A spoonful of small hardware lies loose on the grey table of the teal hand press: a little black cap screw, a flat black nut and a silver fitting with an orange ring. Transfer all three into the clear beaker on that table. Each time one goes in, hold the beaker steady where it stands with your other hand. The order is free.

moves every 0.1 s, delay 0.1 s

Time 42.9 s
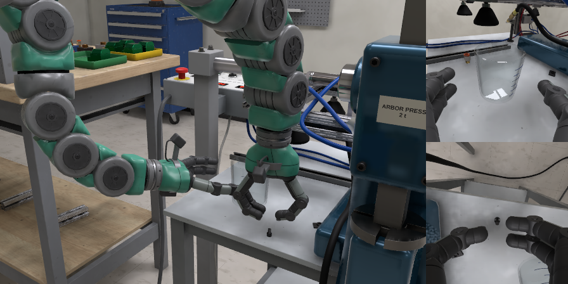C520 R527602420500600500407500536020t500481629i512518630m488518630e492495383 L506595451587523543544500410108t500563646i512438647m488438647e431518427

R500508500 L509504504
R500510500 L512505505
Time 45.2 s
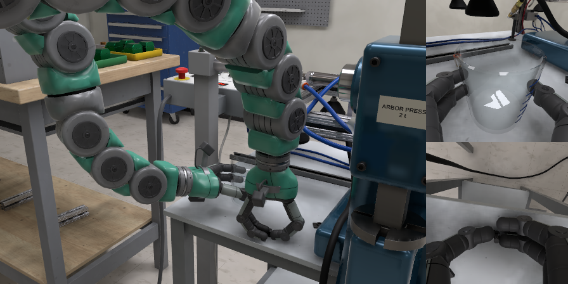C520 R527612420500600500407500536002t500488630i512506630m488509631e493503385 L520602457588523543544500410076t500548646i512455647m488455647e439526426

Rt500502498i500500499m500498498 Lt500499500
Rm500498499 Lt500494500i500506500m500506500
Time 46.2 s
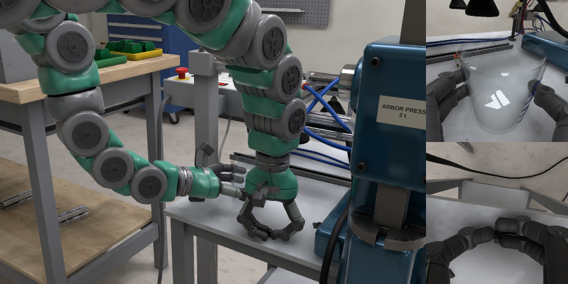C520 R527613420500600500407500536002t500489629i512506629m488509630e493503385 L520602457588523543544500410074t500549645i512458647m488458647e439526426

R502483506e495492501
R504478511e494492505
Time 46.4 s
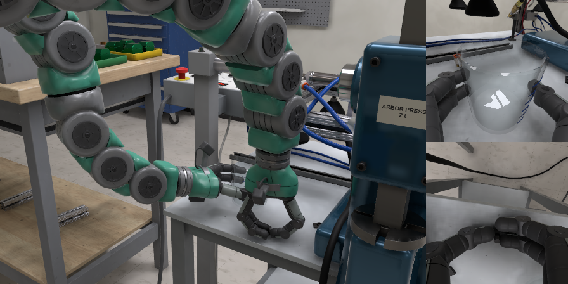C520 R527610421500600500407500536002t500489629i512506629m488509631e492501385 L520602457588523543544500410074t500549645i512458647m488458647e439526426

R506473519e493493511
R505470525500501500500e492494516
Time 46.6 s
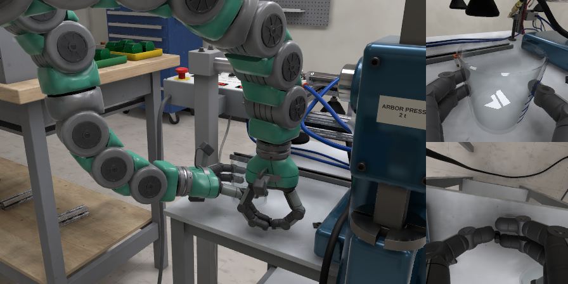C520 R528605423500600500407500536002t500489629i512506629m488509631e491499387 L520602457588523543544500410074t500549645i512458647m488458647e439526426

R500468531502506500500e489494517
R495466533503512500500
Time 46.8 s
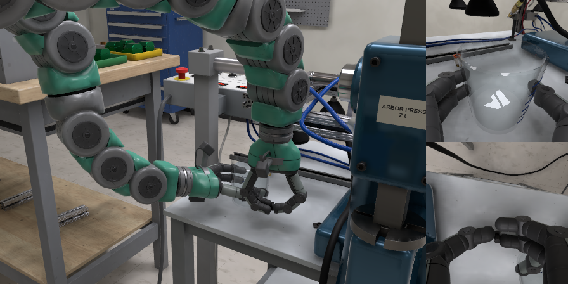C520 R529598429500600501407500537002t500489629i512506629m488509631e488498390 L520602457588523543544500410074t500549645i512458647m488458647e439526426

R493468537506513499500
R491473540508510498500
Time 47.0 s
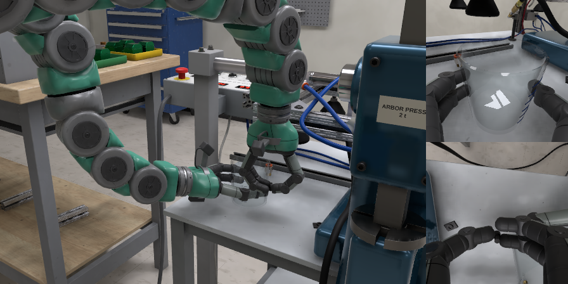C520 R527591436501600504411499545002t500489629i512506629m488509631e485496393 L520602457588523543544500410074t500549645i512458647m488458647e439526426

R490482540509507495500
R489492538509505493500
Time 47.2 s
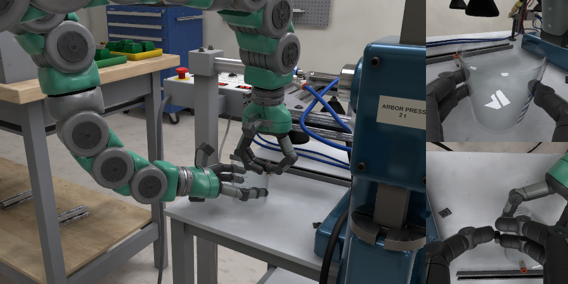C520 R525586445503600510414497551002t500489629i512506629m488509631e482494395 L520602457588523543544500410074t500549645i512458647m488458647e439526426

R491504529507503493500
R493513520506502494500
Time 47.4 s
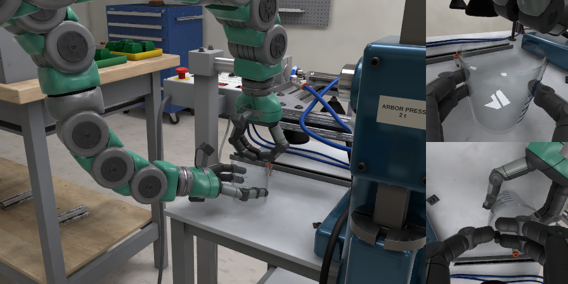C520 R523585453508598515416499554002t500489629i512506629m488509631e479494397 L520602457588523543544500410074t500549645i512458647m488458647e439526426

R495516510504501496500
R498513505
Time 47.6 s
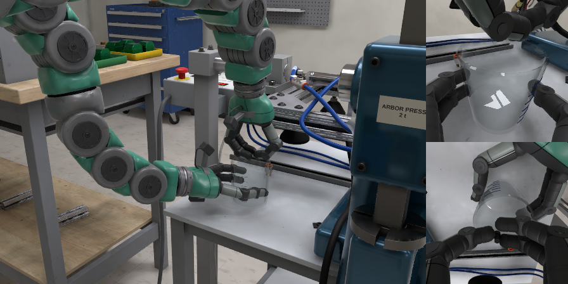C520 R522588456512598519416500555002t500489629i512506629m488509631e477495398 L520602457588523543544500410074t500549645i512458647m488458647e439526426

R499507502501500499500
R499503500501500499500
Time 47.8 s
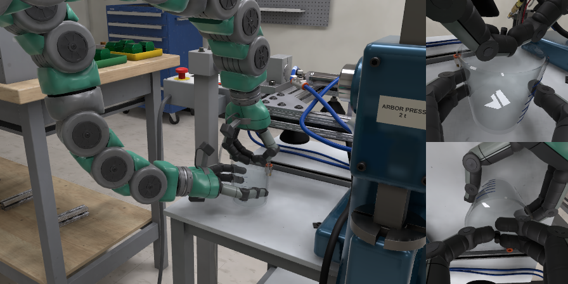C520 R522590457513597519416500555002t500489629i512506629m488509631e477496398 L520602457588523543544500410074t500549645i512458647m488458647e439526426

hold
hold
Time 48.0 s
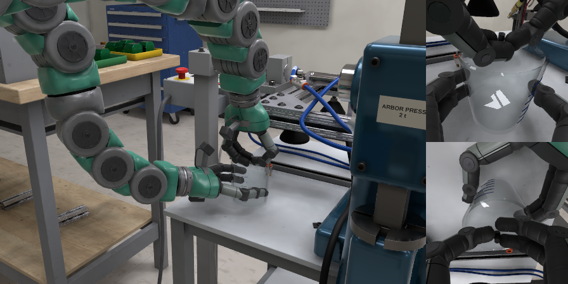C520 R521591457514597520417500555002t500489629i512506629m488509631e477496398 L520602457588523543544500410074t500549645i512458647m488458647e439526426

R500500500
hold
Rt500501500m500498499
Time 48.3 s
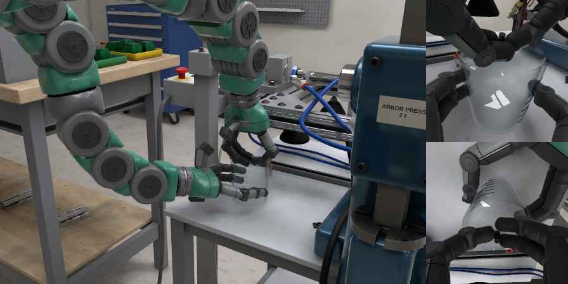C520 R522591457514597520416500555002t500489629i512506629m488509631e477496398 L520602457588523543544500410074t500549645i512458647m488458647e439526426

Rt500499500m500499500
R500497500501500500500i500501500m500501500
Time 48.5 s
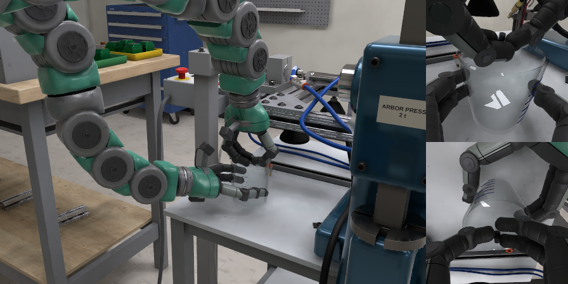C520 R521591457514597520416500555002t500489629i512506629m488509631e477496398 L520602457588523543544500410074t500549645i512458647m488458647e439526426

R499493501503500500500t500498500i500502500m500502500
R499491501506501501500t500497500i500505500m500504500e500492489
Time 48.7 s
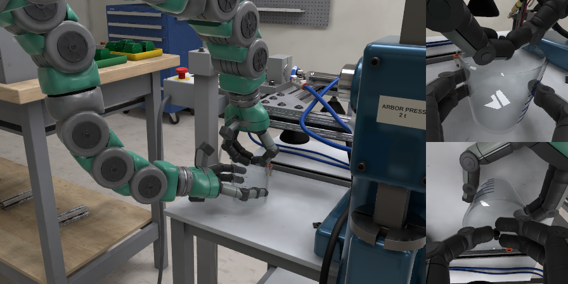C520 R521589457514597522416499555003t500488629i512507629m488510631e477494397 L520602457588523543544500410074t500549645i512458647m488458647e439526426

R498490502508502501500t500492500i500511501m500509500
R498489504511503500500t500487500i500516501m500513500
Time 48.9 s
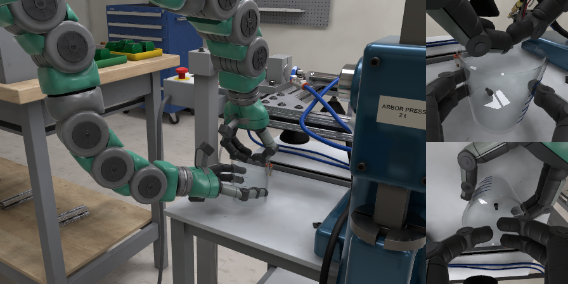C520 R521587458513595527417495556010t500485629i512511630m488513631e477493394 L520602457588523543544500410074t500549645i512458647m488458647e439526426

R496487505514503499500t500490500m500511500
R493487506515505499500t500494500
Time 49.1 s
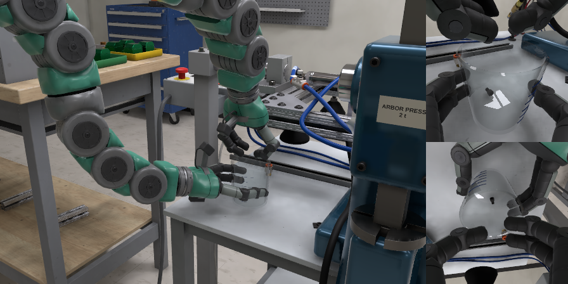C520 R520585459514592536419490557027t500476629i512521630m488521631e479490389 L520602457588523543544500410074t500549645i512458647m488458647e439526426

R490484510516507498500i500504500
R487487511514509497500
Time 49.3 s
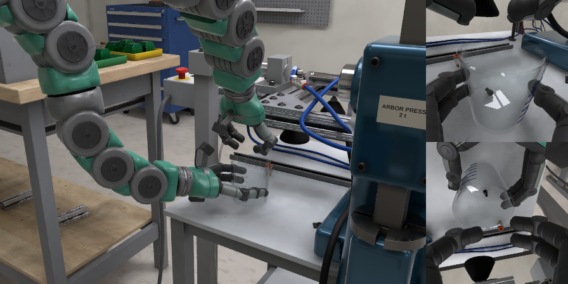C520 R518582461517588545421485560032t500475629i512524630m488524631e479487384 L520602457588523543544500410074t500549645i512458647m488458647e439526426

R486487513511510495500
R486490513508510494500
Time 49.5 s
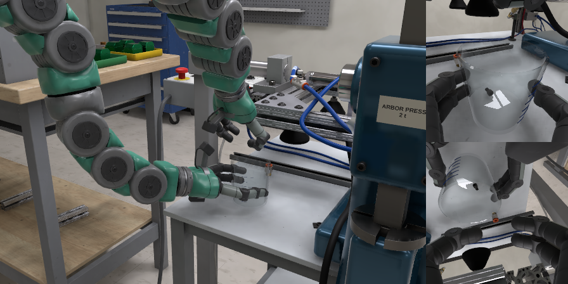C520 R516579464524583550425482564033t500474629i512524631m488524631e477483383 L520602457588523543544500410074t500549645i512458647m488458647e439526426

R489493512505510494500e478488517
R494498509503509495500e477495519
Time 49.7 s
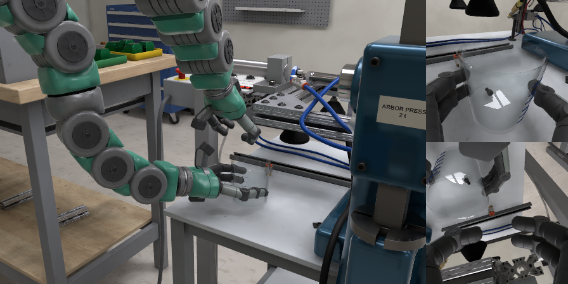C520 R513577466531580552429483568033t500474629i512525631m488524631e472480386 L520602457588523543544500410074t500549645i512458647m488458647e439526426

R497499510502508495500
R498503509502508495500
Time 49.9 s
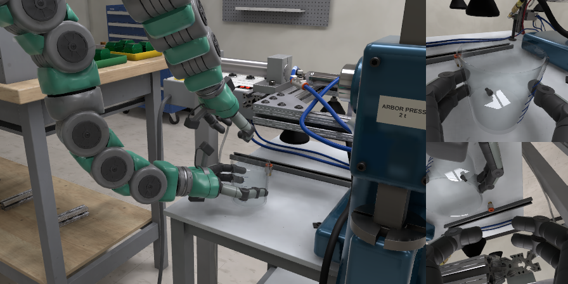C520 R512577468537578551433485572033t500474629i512525631m488524631e467480391 L520602457588523543544500410074t500549645i512458647m488458647e439526426

R503508518503511497500
R510514528505515499500
